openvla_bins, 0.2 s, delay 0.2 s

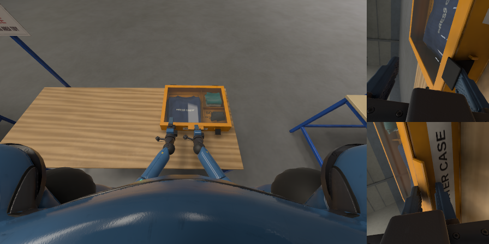R 99 47 944, 0 -53 85, 0 85 53, 25. L -86 14 910, 1 -67 74, 0 74 67, 92. Base. Head 0 60. Camera 926, 0 -50 -87

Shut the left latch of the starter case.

128 128 128 128 128 128 64 128 127 129 128 128 128 248 128 128 128 128 128
